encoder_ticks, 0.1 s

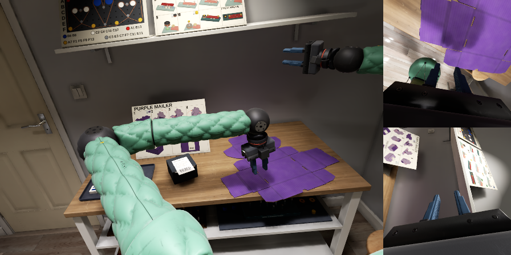R joints 109 47 -98 106 18 -8 -12, 887 -47 499, 64 77 3, -11 6 99, 35. L joints 94 45 -94 123 90 -81 101, 639 96 141, 4 -10 -99, 38 -92 11, 35. Torso joints 636. Base. Camera -25 245 675, 88 12 -45, 8 -99 -11
3290,2580,933,3249,2252,1957,1917,35,3122,2558,977,3447,3076,1124,3192,35,636,0,0,2048

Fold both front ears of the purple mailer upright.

3317,2579,873,3245,2375,1868,1996,35,3116,2556,974,3447,3068,1129,3195,35,637,0,0,2048
